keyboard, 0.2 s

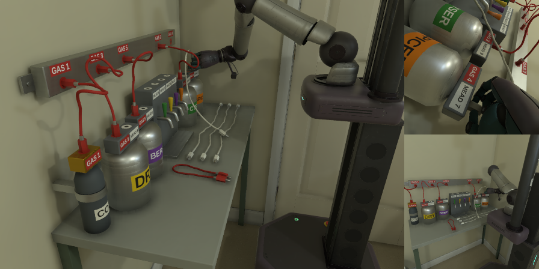R -54 290 1407, -85 25 47, -48 -1 -88, 0, tips 15 40 103, 17 63 109, 6 45 62, -10 44 55, -23 42 50. Base. Camera 508, 0 41 91, 100 0 0

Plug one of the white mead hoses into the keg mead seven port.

> a2 r2 s3 thumb -2 -8 5 index -3 8 6 middle 0 0 -1 little 0 0 -1
